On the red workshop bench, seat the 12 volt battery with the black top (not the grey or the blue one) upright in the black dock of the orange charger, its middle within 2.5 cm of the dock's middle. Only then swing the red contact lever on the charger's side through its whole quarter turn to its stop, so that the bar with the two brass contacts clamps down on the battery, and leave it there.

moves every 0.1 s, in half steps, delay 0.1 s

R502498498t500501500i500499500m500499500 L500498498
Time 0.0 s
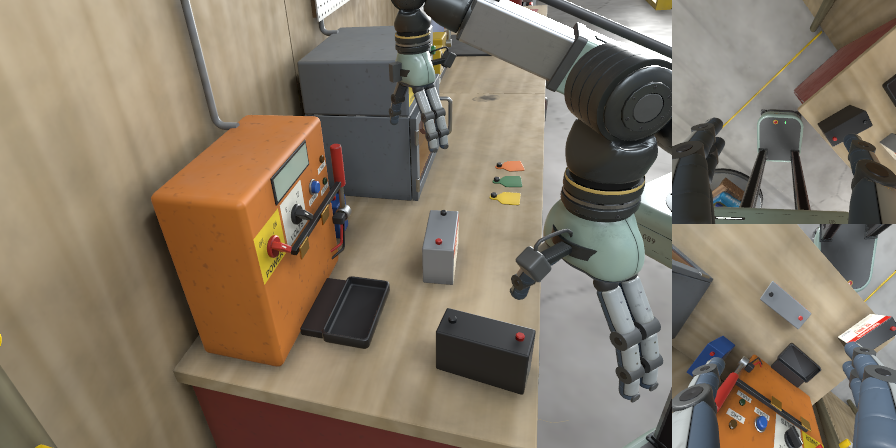C533 R528596473500600500543500410126t500425646i512574647m488574647e549546465 L549596340500600500456500590126t500575645i512426647m488426647e572545342

R505506481500506500500t500512500i500488500m500488500
R511518451500516500500
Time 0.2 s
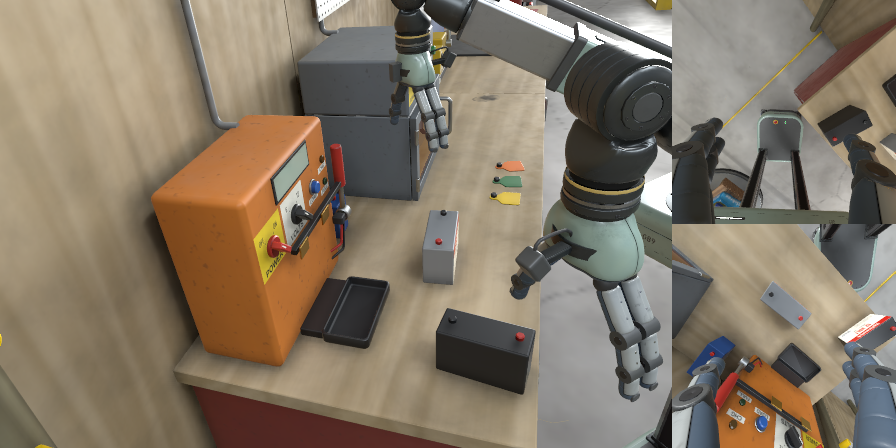C533 R528597472500600500542500409119t500431646i512567647m488567647e549546464 L549596340500600500457500590126t500575645i512426647m488426647e572545342

R519532419500526500500t500511499i500489499m500489499
R526540398500532500500t500507499i500490499m500490499
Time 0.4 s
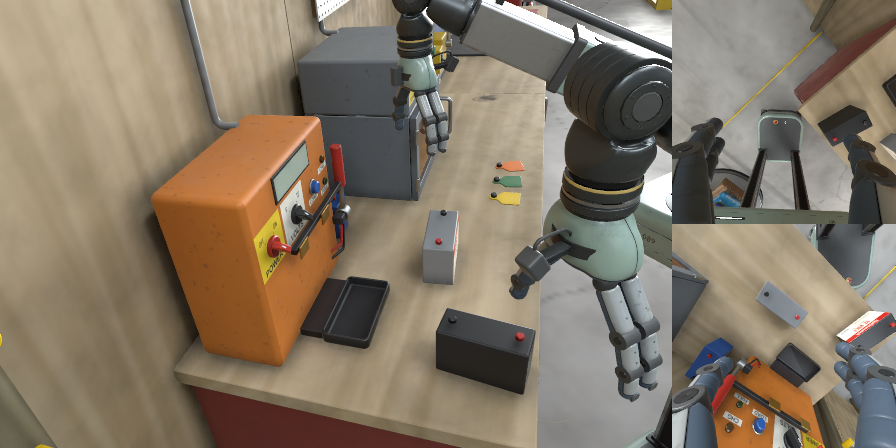C533 R529599467500600500537500407108t500437646i512562647m488562647e551548459 L549596340500600500456500590126t500575645i512426647m488426647e572545342

R528546387500536500500t500506500i500489500m500489500
R529548385500536500500t500506500i500495500m500495500 L502500500
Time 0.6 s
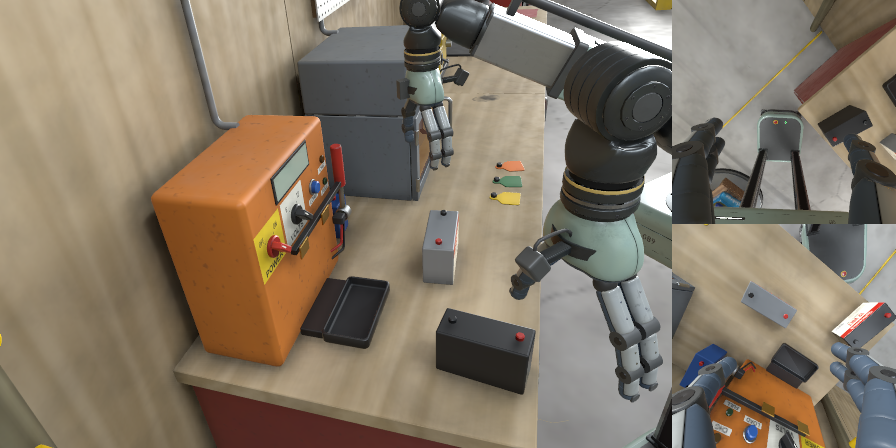C533 R531603458500600500527500404098t500441645i512556646m488556646e553552452 L549596340500600500456500590126t500575645i512426647m488426647e572545342

R529548383500538500500t500506500i500495500m500495500
R529548385498538500500t500505500i500499500m500499500
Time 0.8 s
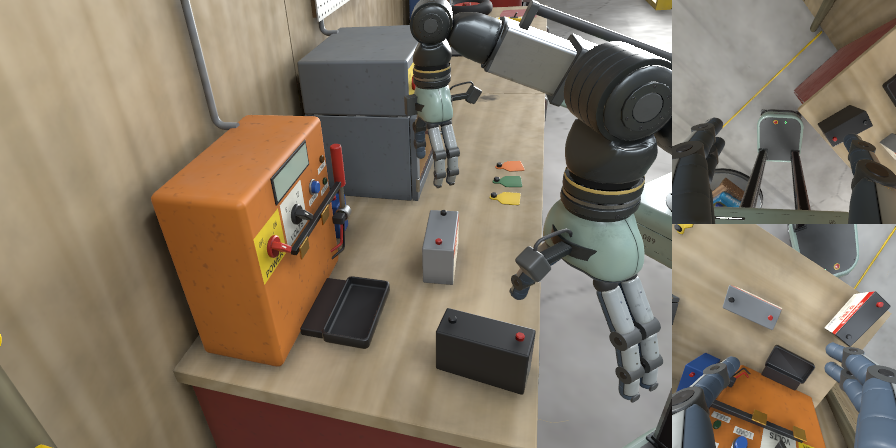C533 R534608445500600501514501401090t500445646i512552647m488552647e556556444 L549596340500600500456500590126t500575645i512426647m488426647e572545342

R529550385498538500500t500503501i500492500m500492500
R528554387498536500500t500502500i500498500m500498500
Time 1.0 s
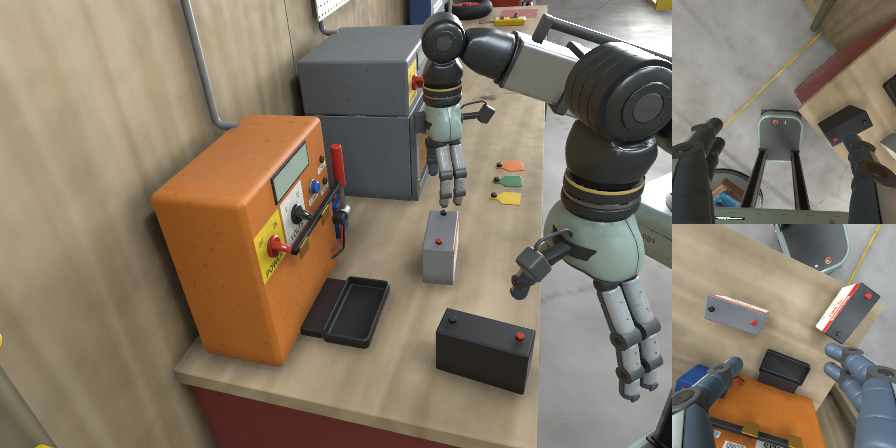C533 R536611438500600501505501400088t500446646i512551647m488551647e559559436 L549596340500600500456500590126t500575645i512426647m488426647e572545342

R528558387498536500500t500501500i500498500m500498500
R528560389500538500500t500512500i500492500m500492500
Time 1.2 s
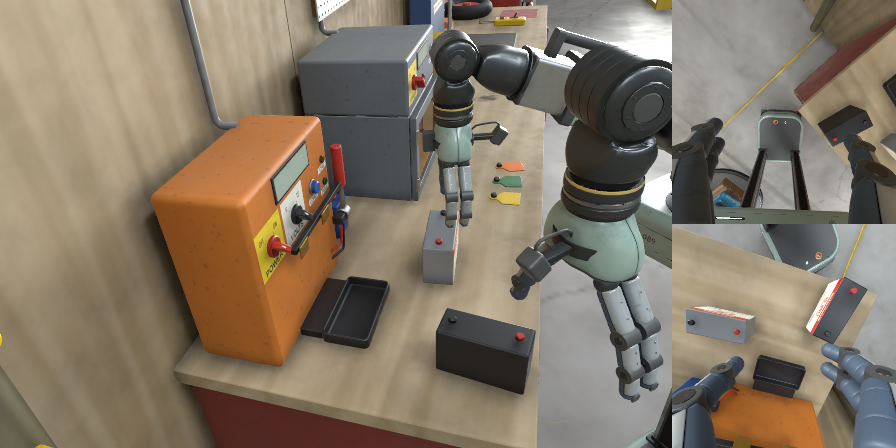C533 R538616429500600500495500400084t500447646i512549647m488549647e562563429 L549596340500600500456500590126t500575645i512426647m488426647e572545342

R526564391500538500500t500501500i500501500m500501500
R525568396498538500500
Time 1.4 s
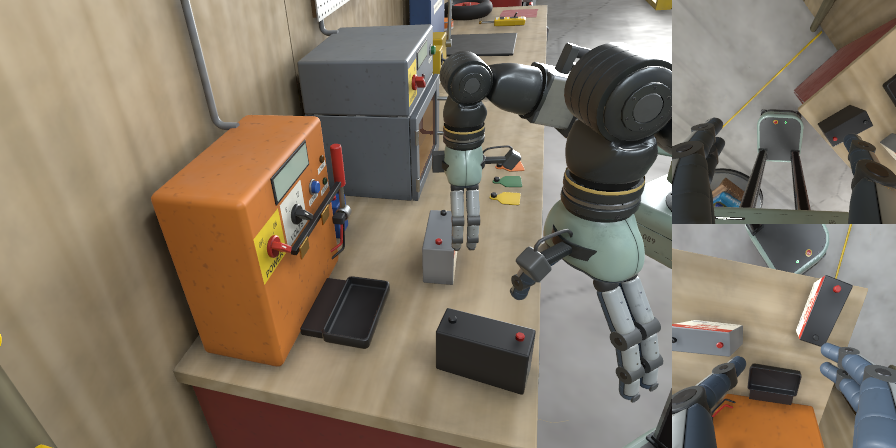C533 R540622420500600501484501401075t500453646i512545647m488545647e564568421 L549596340500600500456500590126t500575645i512426647m488426647e572545342

R524576402498538500500
R524584410498538500500
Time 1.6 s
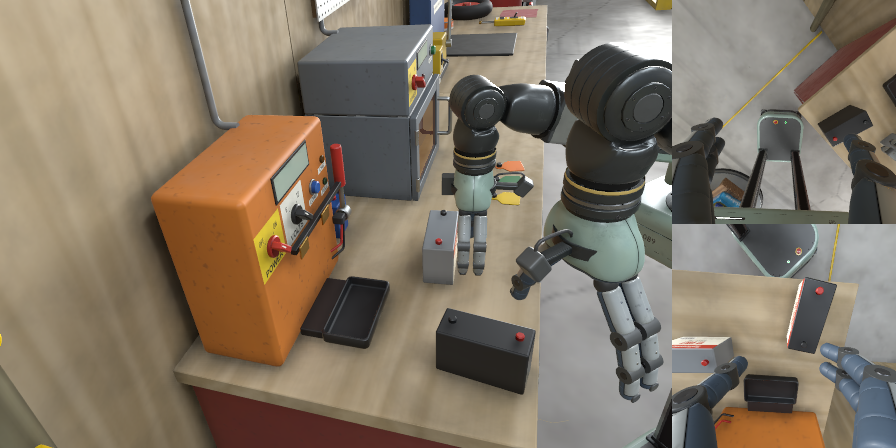C533 R542628411500600501473501404082t500449646i512549647m488549647e566573415 L549596340500600500456500590126t500575645i512426647m488426647e572545342

R519590427498536500500
R514590446498532500500
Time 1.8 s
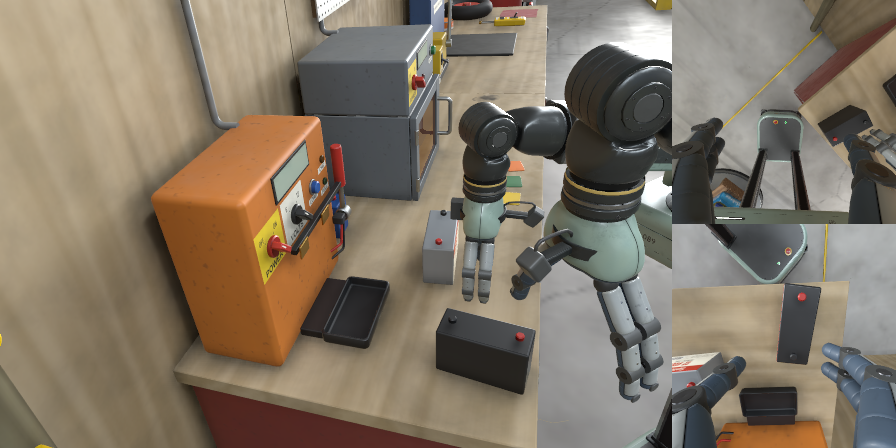C533 R544637403500600501461500408084t500449646i512549647m488549647e568579410 L549596340500600500456500590126t500575645i512426647m488426647e572545342

R508572468498524500500
R505542485 L500498500
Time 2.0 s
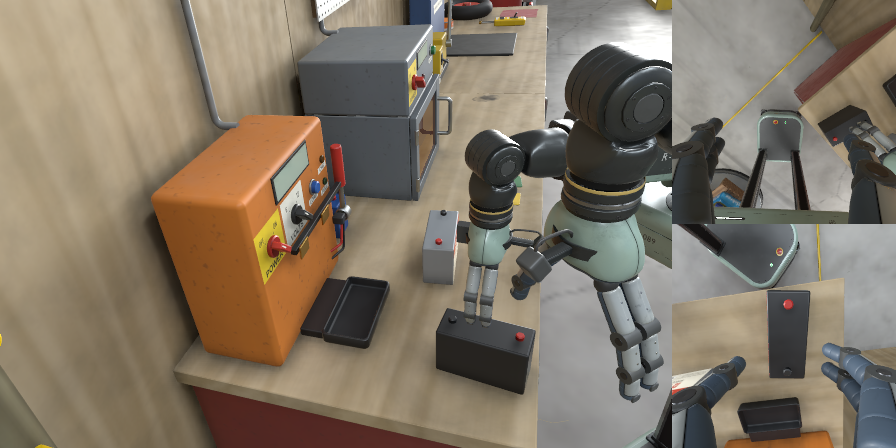C533 R545643401500600500455500411084t500449646i512549647m488549647e569584407 L549596340500600500456500590126t500575645i512426647m488426647e572545342

R501516496500506500500
hold
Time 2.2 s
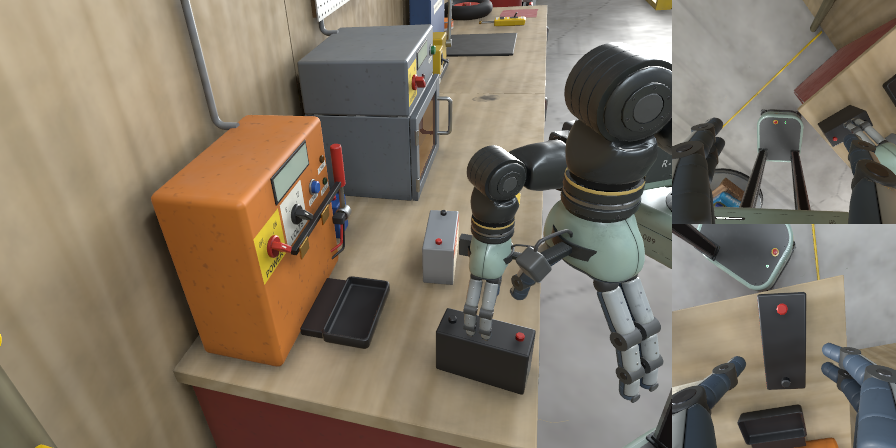C533 R545645400500600500453500412084t500449646i512549647m488549647e569586407 L549596340500600500456500590126t500575645i512426647m488426647e572545342

hold
hold
hold
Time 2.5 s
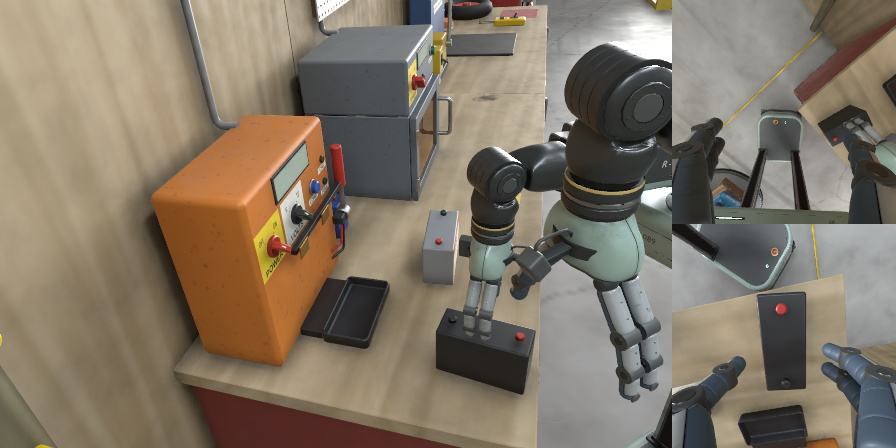C533 R545645400500600500453500412084t500449646i512549647m488549647e569586407 L549596340500600500456500590126t500575645i512426647m488426647e572545342

hold
R500496500
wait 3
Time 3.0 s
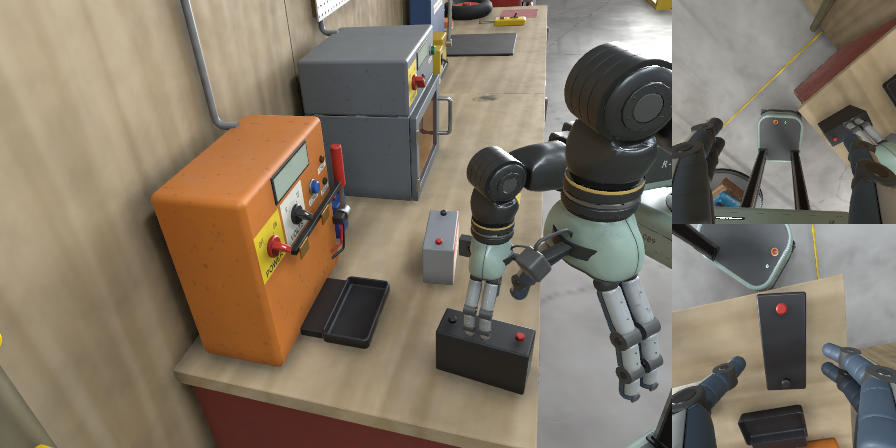C533 R545645400500600500453500412084t500449646i512549647m488549647e569586407 L549596340500600500456500590126t500575645i512426647m488426647e572545342

R502530498t500505500i500495500m500495500
R502562498
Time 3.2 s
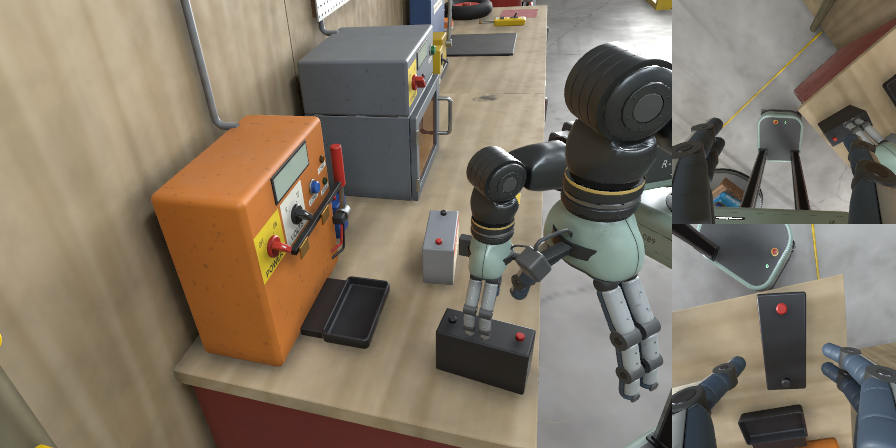C533 R545645400500600500453500412083t500449646i512549647m488549647e569587407 L549596340500600500456500590126t500575645i512426647m488426647e572545342

R504590497i500495500m500495500
R502596500t500503500i500495500m500495500
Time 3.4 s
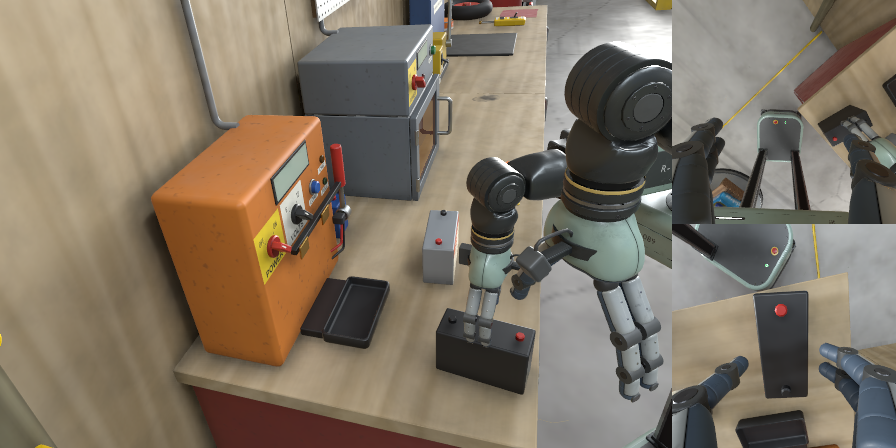C533 R545655400500600500453500412075t500453646i512545647m488545647e569592407 L549596340500600500456500590126t500575645i512426647m488426647e572545342

R502584500i500495500m500495500
R502568500i500495500m500495500
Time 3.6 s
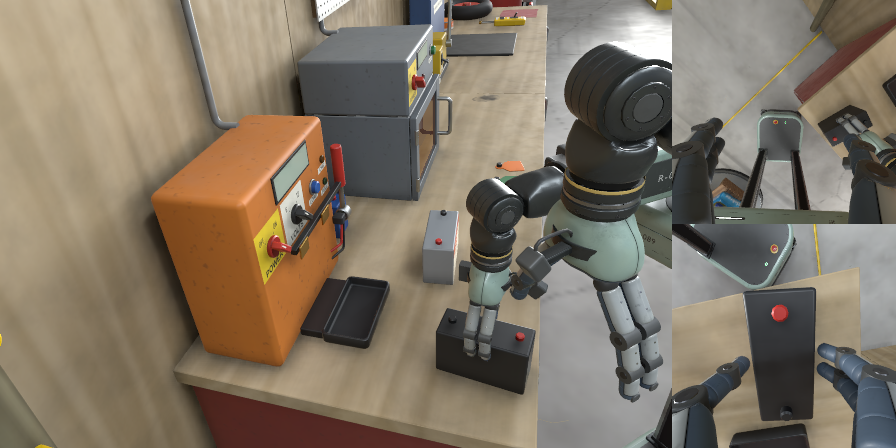C533 R545662400500600500453500412071t500454646i512542647m488542647e569598407 L549596340500600500456500590126t500575645i512426647m488426647e572545342

R502540500t500497500i500495500m500495500
Ri500495500m500495500
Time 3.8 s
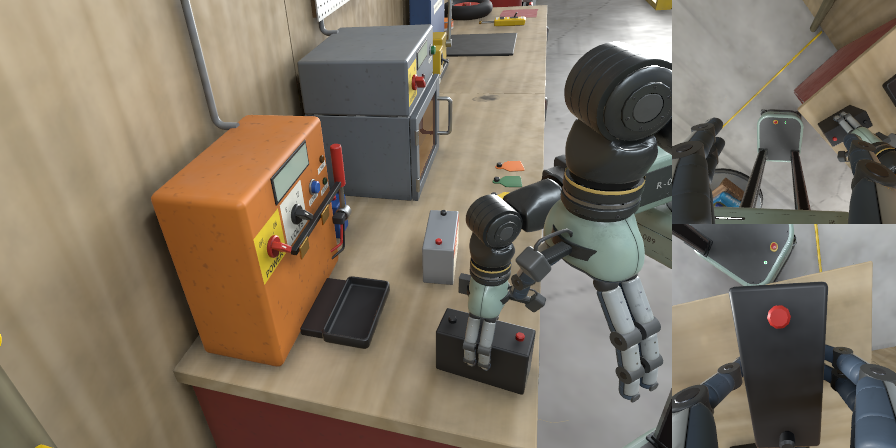C533 R545665400500600500453500412069t500454646i512540647m488540647e569602407 L549596340500600500456500590126t500575645i512426647m488426647e572545342

Ri500495500m500495500
Rt500503500i500498500m500498500
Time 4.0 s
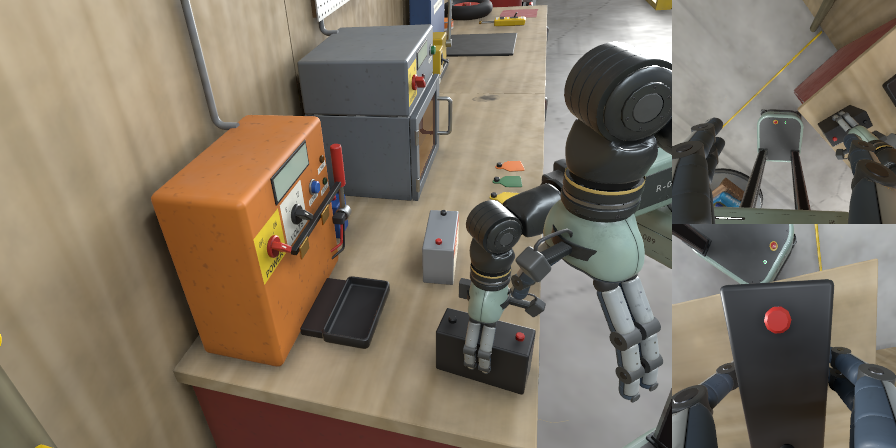C533 R545666400500600500453500412070t500452646i512538647m488538647e569602407 L549596340500600500456500590126t500575645i512426647m488426647e572545342

Rt500514499i500491499m500491499
Rt500525496i500483497m500483497
Rt500530493i500478495m500478495
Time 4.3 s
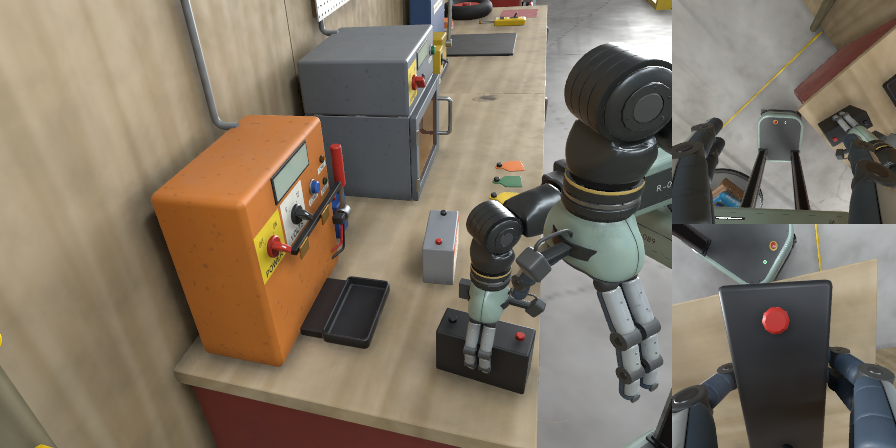C533 R545666400500600500453500412062t500458646i512537647m488537647e569602407 L549596340500600500456500590126t500575645i512426647m488426647e572545342

Rt500526494i500479495m500479495
Rt500530492i500474494m500474494
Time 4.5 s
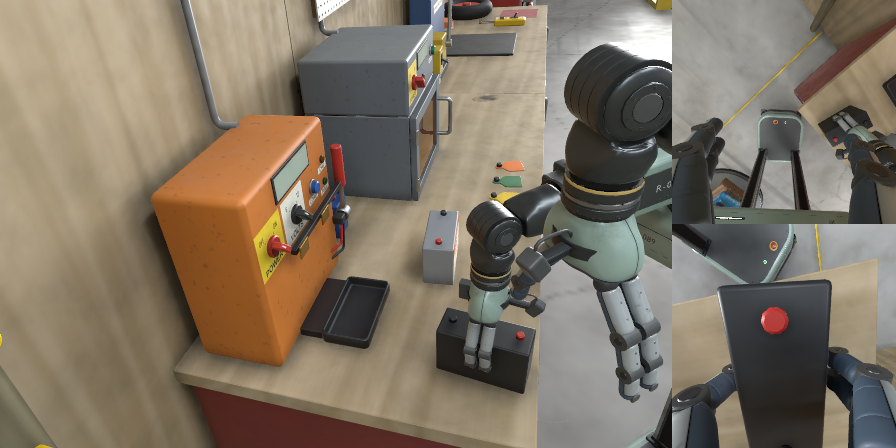C533 R545666400500600500453500412059t500460645i512536646m488536646e570602407 L549596340500600500456500590126t500575645i512426647m488426647e572545342

R500498500
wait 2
R500480500
R500462500500504500500
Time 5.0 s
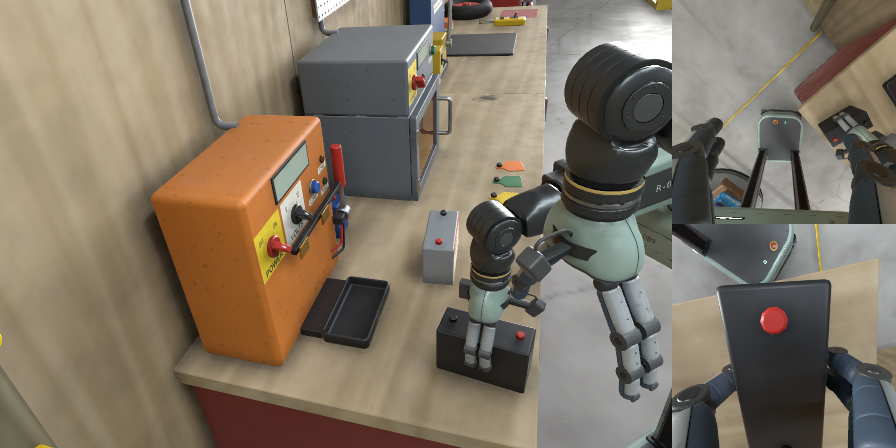C533 R545666400500600500453500412059t500460645i512536647m488536647e570602407 L549597340500600500456500590126t500575645i512426647m488426647e572545342

R496442501500512500500
R493426505500522500500
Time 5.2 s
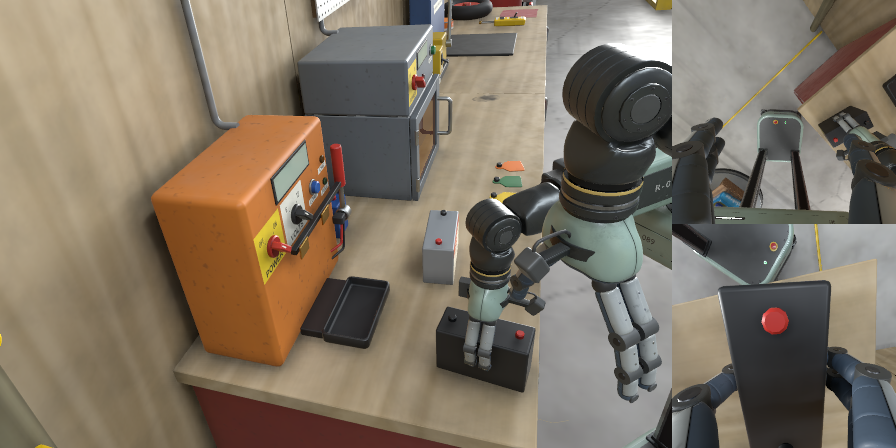C533 R545662400500600500450500413059t500460645i512536647m488536647e569600407 L549597340500600500456500590126t500575645i512426647m488426647e572545342

R479412516500532500500
R461426530500538500500
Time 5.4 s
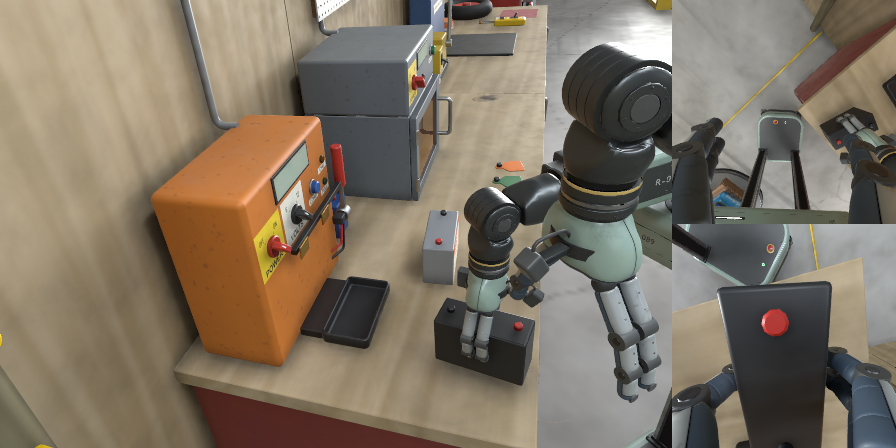C533 R544658401500600500444500417059t500460645i512536647m488536647e568596408 L549596340500600500456500590126t500575645i512426647m488426647e572545342

R447446541500542500500
R439470546500544500500
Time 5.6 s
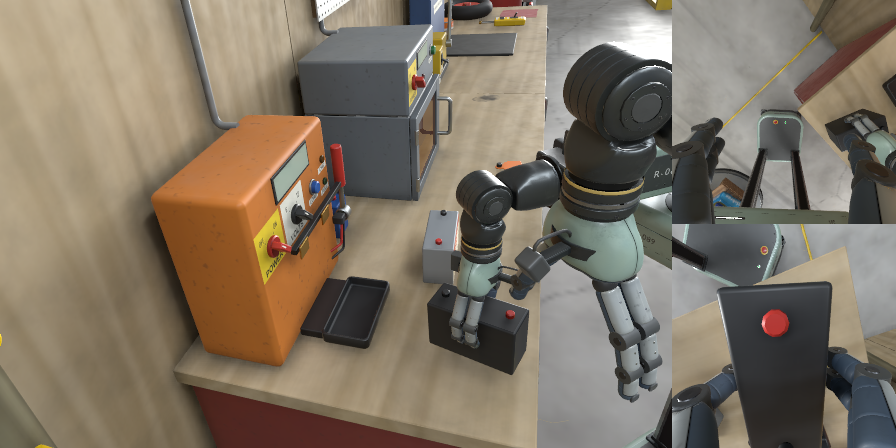C533 R538653405501600500432500426059t500460645i512536647m488536647e564592410 L549596340500600500456500590126t500575645i512426647m488426647e572545342

R439480546500546502500
R441486546502546502500
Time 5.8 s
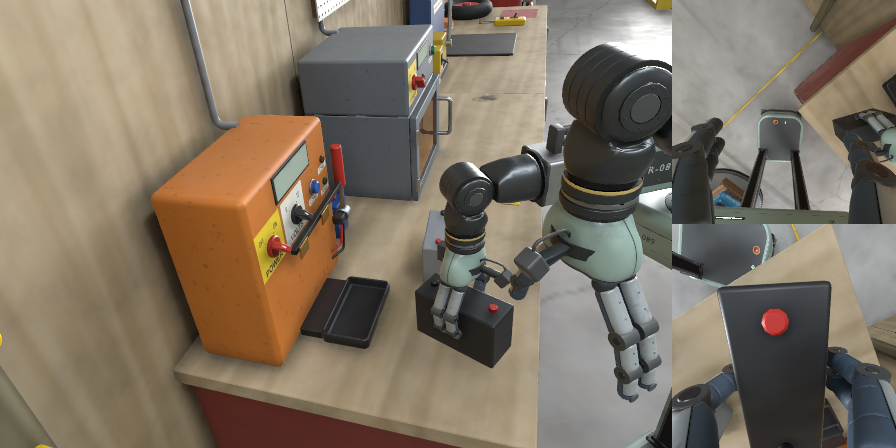C533 R533653409500600499423500436059t500460645i512536647m488536647e559592413 L549597340500600500456500590126t500575645i512426647m488426647e572545342

R443488543502546502500
R443488543502546500500
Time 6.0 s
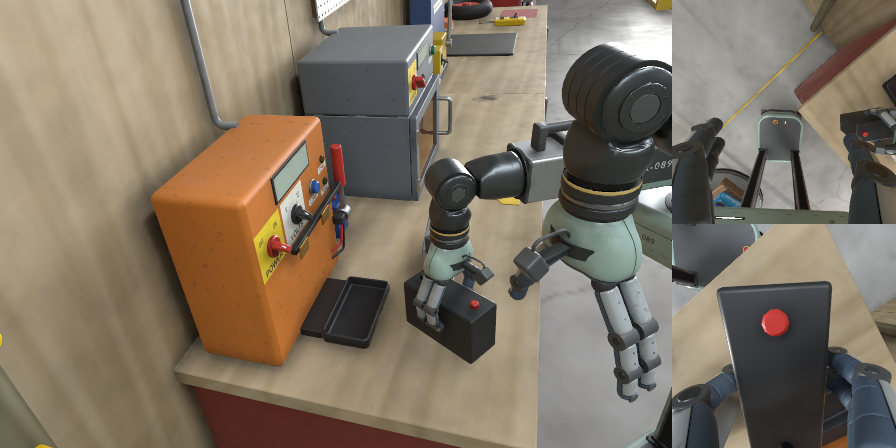C533 R529653412500600500417500444059t500460645i512536647m488536647e554592416 L549596340500600500456500590126t500575645i512426647m488426647e572545342

R445488543500546500500
R445486543500546500500
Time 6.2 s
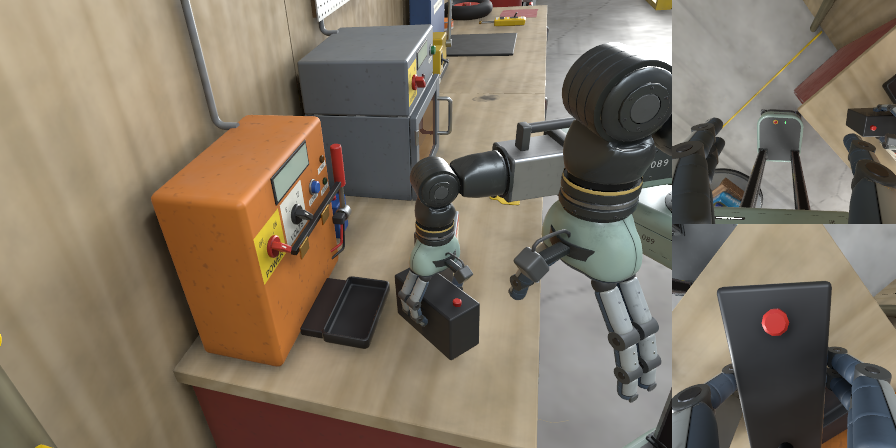C533 R524653416501600500410500456059t500460645i512536647m488536647e549592418 L549597340500600500456500590126t500575645i512426647m488426647e572545342

R445486543500546502500
R445484541500546502500
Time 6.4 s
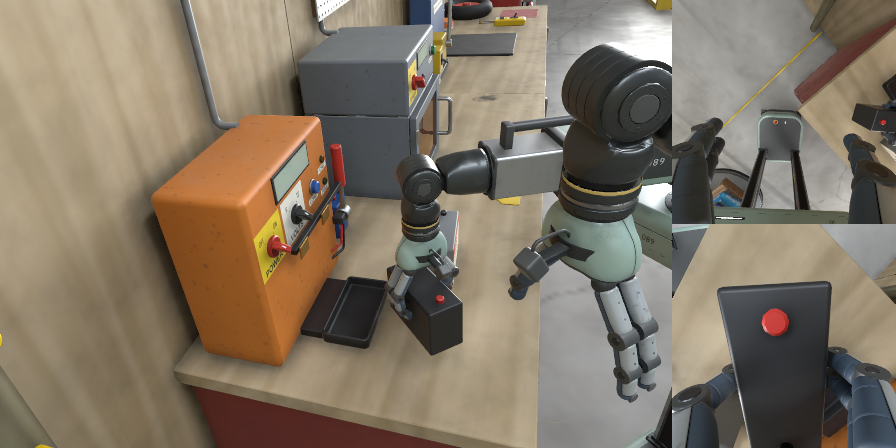C533 R518654420500600500404500471059t500460645i512536647m488536647e545592421 L549597340500600500456500590126t500575645i512426647m488426647e572545342

R445484543500546502500
R445484543500546500500
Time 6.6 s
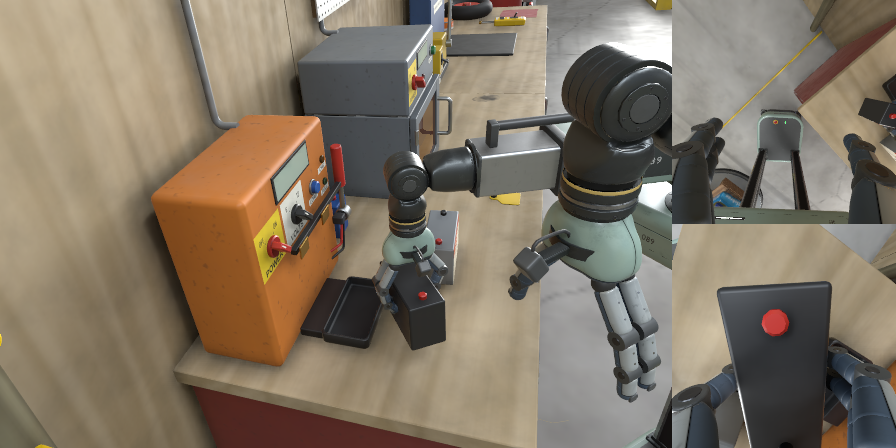C533 R514653424500600500401500485059t500460645i512536647m488536647e540592424 L549597340500600500456500590126t500575645i512426647m488426647e572545342

R443484545502546500500
R441484544502546500500
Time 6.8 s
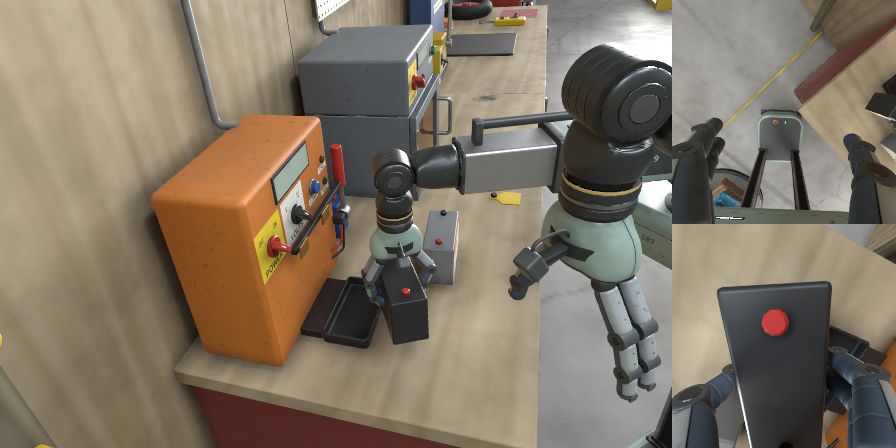C533 R510654427500600500400500495059t500460645i512536647m488536647e535592427 L549597340500600500456500590126t500575645i512426647m488426647e572545342

R437482546502544502500
R437482546500544502500
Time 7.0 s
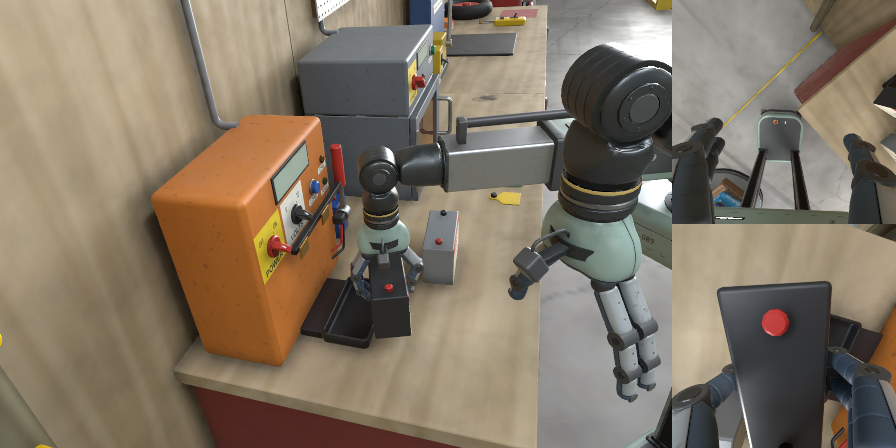C533 R504654431501600500400501508059t500460645i512536647m488536647e530592430 L549597340500600500456500590126t500575645i512426647m488426647e572545342

R441484546500540502500
R445488543500536500500
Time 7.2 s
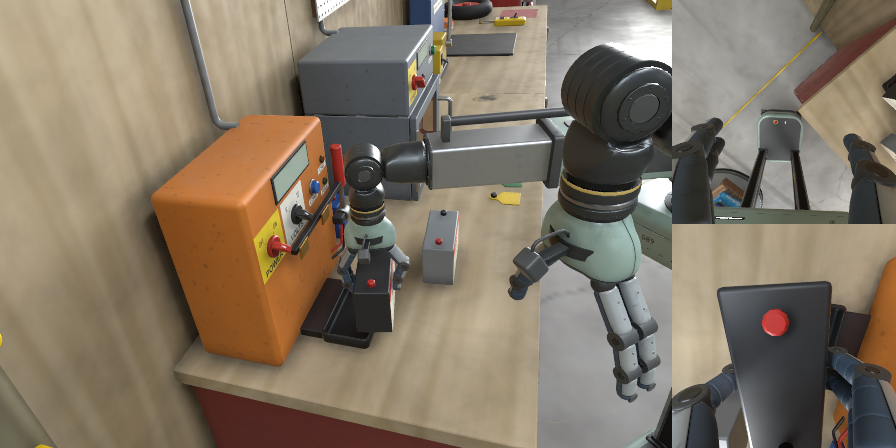C533 R499653435500600500402500520059t500460645i512536647m488536647e524592434 L549597340500600500456500590126t500575645i512426647m488426647e572545342

R456498535500526500500
R464504527500518500500
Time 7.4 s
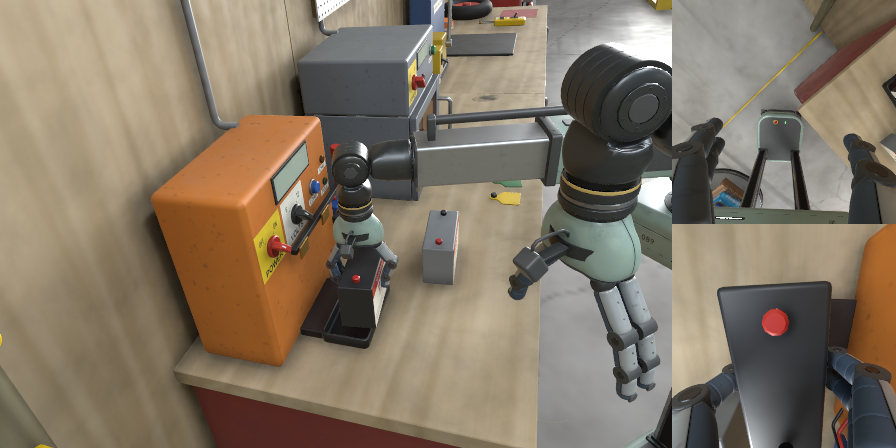C533 R494655439500600500405501530059t500460645i512536647m488536647e520593437 L549597340500600500456500590126t500575645i512426647m488426647e572545342

R481502516
hold
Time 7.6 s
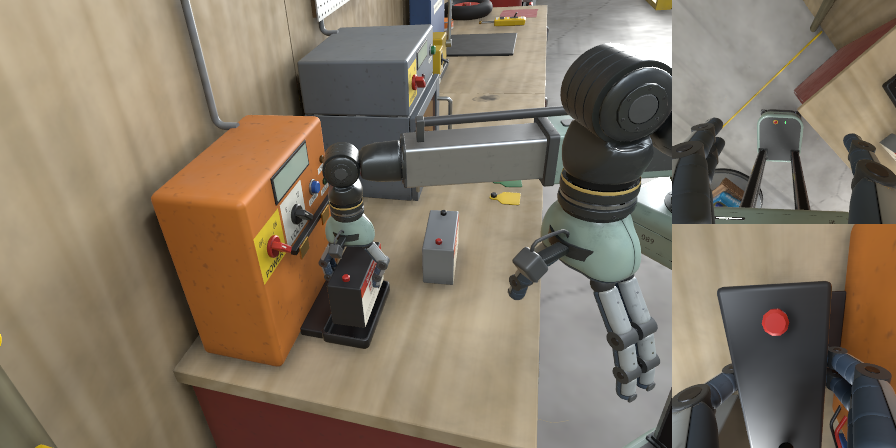C533 R492657440500600500406501533059t500460645i512536647m488536647e517595438 L549597341500600500456500590126t500575645i512426647m488426647e572545342

hold
hold
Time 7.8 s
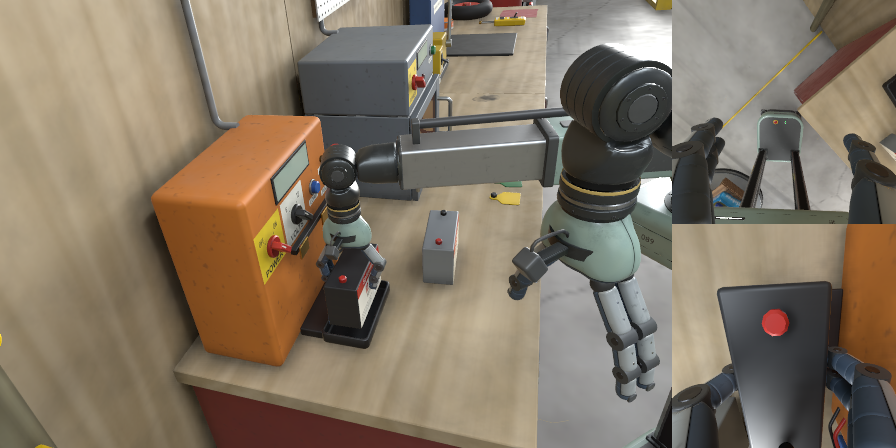C533 R491657440500600500406500533059t500460645i512536647m488536647e517595439 L549597341500600500456500590126t500575645i512426647m488426647e572545342

hold
hold
R504480497
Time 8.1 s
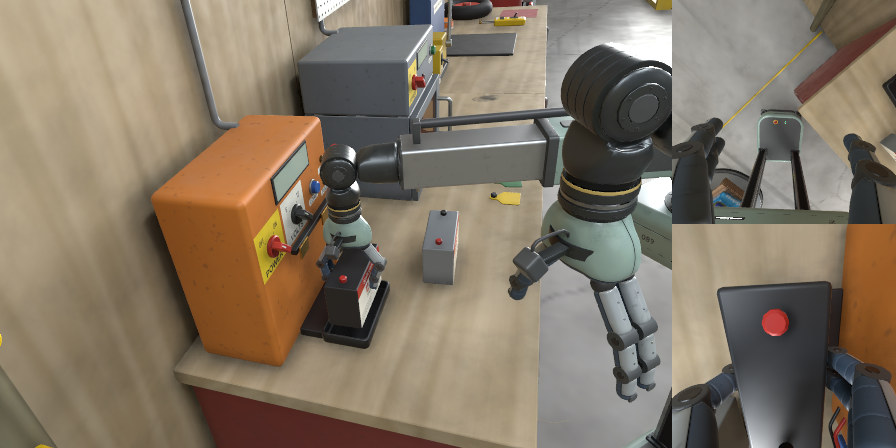C533 R492657440500600500406500533059t500460645i512536647m488536647e517595438 L549597340500600500456500590126t500575645i512426647m488426647e572545342

R506480497
hold
R506480497
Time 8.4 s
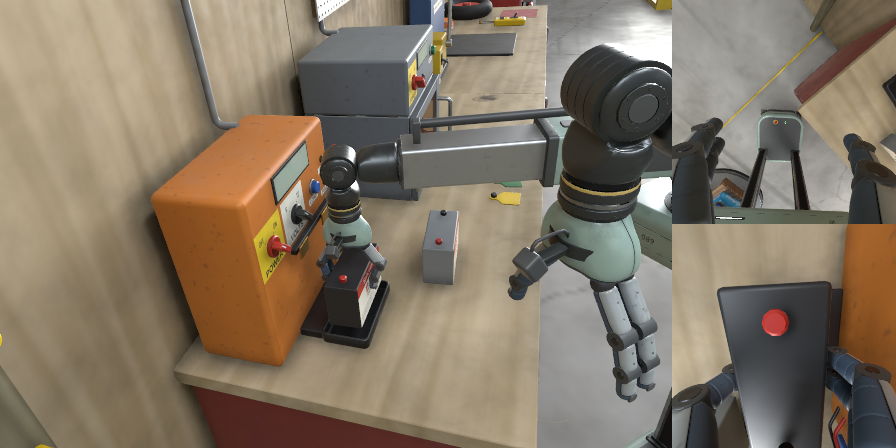C533 R492656440500600500406500533059t500460645i512536647m488536647e517595438 L549597340500600500456500590126t500575645i512426647m488426647e572545342

hold
hold
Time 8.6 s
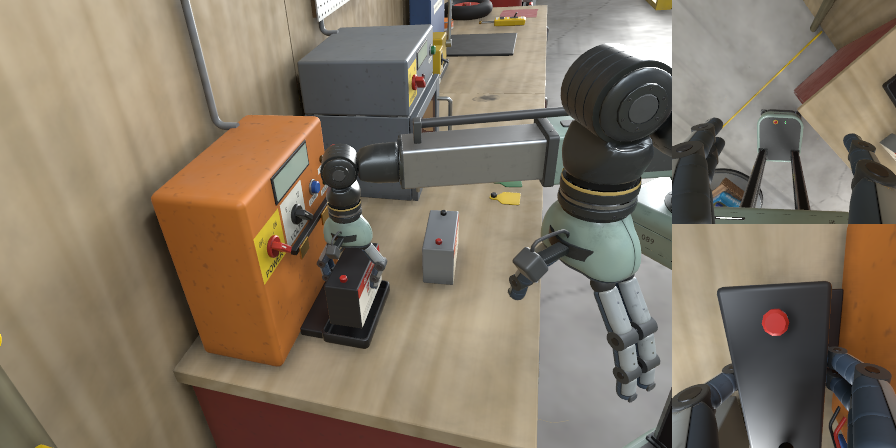C533 R492656440500600500406500533059t500460645i512536647m488536647e517594438 L549597340500600500456500590126t500575645i512426647m488426647e572545342

hold
R502498500
